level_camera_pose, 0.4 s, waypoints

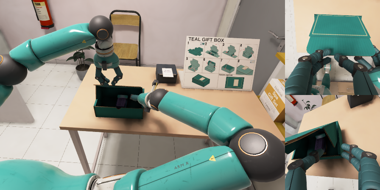R 19 542 580, -23 68 70, 94 33 -2, 44, tips 0 -31 145, 12 30 146, -12 30 147. L -115 436 573, 1 99 17, 100 0 -5, 7, tips 0 13 146, 12 -12 146, -12 -11 147. Base. Camera 667, 2 66 75, 100 -4 0
R505635395477568570594533498044t500500500i500500500m500500500 L471609393501599517600500495007t500500500i500500500m500500500 B500500500

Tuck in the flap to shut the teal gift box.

R518630395467574558594532512057t500493500i500508500m500507500 L471609393501599517600500495008t500500499
